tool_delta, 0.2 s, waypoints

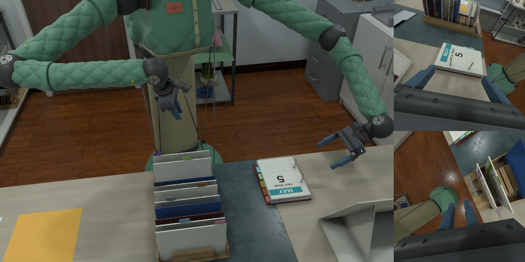R -92 732 1040, 29 94 19, -9 22 -97, 22. L 454 885 964, -84 54 -10, -12 0 99, 110. Base. Camera 1012, -2 62 79, 100 3 0

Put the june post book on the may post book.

R452561480483481477500 L499500500 B499500500
